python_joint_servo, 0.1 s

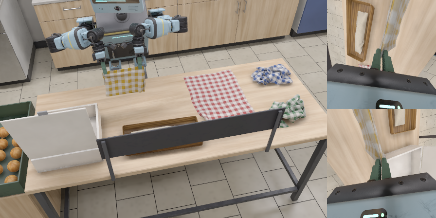R joints 141 34 -81 93 92 -95 -30, 573 -151 300, 38 7 -92, 93 -1 38, 5. L joints 145 19 -86 85 93 -92 -24, 572 48 299, 37 -6 -93, -93 0 -37, 7. Torso joints 363. Base. Camera 1988 -58 1386, -69 11 -71, 19 98 -3
right.servo_j([2.463, 0.590, -1.412, 1.629, 1.598, -1.655, -0.524])
right.gripper.move(0.005)
left.servo_j([2.526, 0.324, -1.503, 1.484, 1.631, -1.599, -0.410])
left.gripper.move(0.007)
torso.move(0.363)
base.move(0.000, 0.000, 0.000)

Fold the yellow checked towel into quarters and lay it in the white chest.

right.servo_j([2.464, 0.593, -1.415, 1.629, 1.593, -1.662, -0.519])
right.gripper.move(0.006)
left.servo_j([2.528, 0.323, -1.508, 1.480, 1.629, -1.607, -0.414])
left.gripper.move(0.006)
base.move(0.000, -0.001, 0.000)
